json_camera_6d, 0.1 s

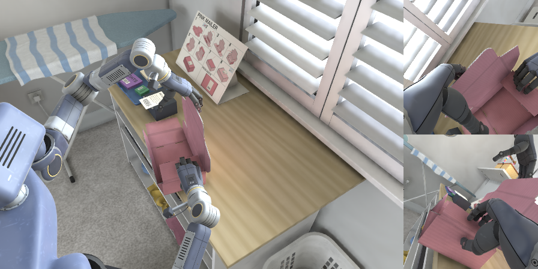R -71 147 1145, -19 10 98, -24 -97 5, 44, tips 15 21 124, 21 76 125, 4 85 125, -13 78 122, -28 80 109. L -75 -84 1093, -8 70 71, -99 2 -14, 96, tips 16 20 119, 21 -114 120, 4 -114 121, -13 -114 118, -28 -111 97. Base. Camera 1773, -1 -69 -72
{"right": {"position": [-0.071, 0.147, 1.145], "rotation": [-0.952, 0.230, -0.203, -0.245, -0.968, 0.048], "gripper": 0.044, "thumb": [0.015, 0.021, 0.124], "index": [0.021, 0.076, 0.125], "middle": [0.004, 0.085, 0.125], "ring": [-0.013, 0.078, 0.122], "little": [-0.028, 0.080, 0.109]}, "left": {"position": [-0.075, -0.084, 1.093], "rotation": [0.112, 0.717, -0.688, -0.990, 0.023, -0.136], "gripper": 0.096, "thumb": [0.016, 0.020, 0.119], "index": [0.021, -0.114, 0.120], "middle": [0.004, -0.114, 0.121], "ring": [-0.013, -0.114, 0.118], "little": [-0.028, -0.111, 0.097]}, "base": [0.000, 0.000, 0.000]}

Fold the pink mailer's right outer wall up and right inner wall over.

{"right": {"position": [-0.070, 0.150, 1.144], "rotation": [-0.952, 0.226, -0.206, -0.220, -0.974, -0.055], "gripper": 0.036, "thumb": [0.015, 0.027, 0.123], "index": [0.021, 0.073, 0.124], "middle": [0.004, 0.082, 0.125], "ring": [-0.013, 0.075, 0.122], "little": [-0.028, 0.077, 0.109]}, "left": {"position": [-0.075, -0.084, 1.094], "rotation": [0.111, 0.718, -0.687, -0.990, 0.023, -0.136], "gripper": 0.096, "thumb": [0.015, 0.019, 0.119], "index": [0.022, -0.113, 0.120], "middle": [0.004, -0.114, 0.121], "ring": [-0.013, -0.114, 0.118], "little": [-0.028, -0.111, 0.097]}, "base": [0.000, 0.000, -0.001]}
